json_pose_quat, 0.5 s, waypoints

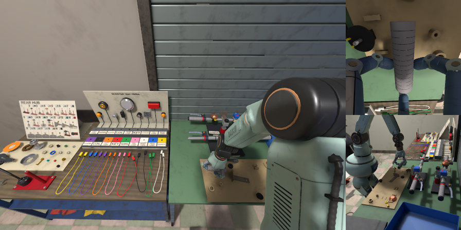R 364 -30 68, 1 5 -100, -81 59 3, 32, tips 0 -25 132, 22 13 132, -20 12 131. Base. Camera 58 207 740, 77 -2 -64, -3 -100 0
{"arm": {"position": [0.364, -0.030, 0.068], "rotation": [0.016, -0.452, 0.892, 0.022], "gripper": 0.032, "thumb": [0.000, -0.025, 0.132], "index": [0.022, 0.013, 0.132], "middle": [-0.020, 0.012, 0.131]}, "base": [0.000, 0.000, 0.000]}

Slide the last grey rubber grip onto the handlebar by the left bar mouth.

{"arm": {"position": [0.490, 0.128, 0.101], "rotation": [-0.025, -0.482, 0.875, -0.033], "gripper": 0.030, "thumb": [0.000, -0.023, 0.132], "index": [0.021, 0.011, 0.131], "middle": [-0.019, 0.012, 0.131]}}
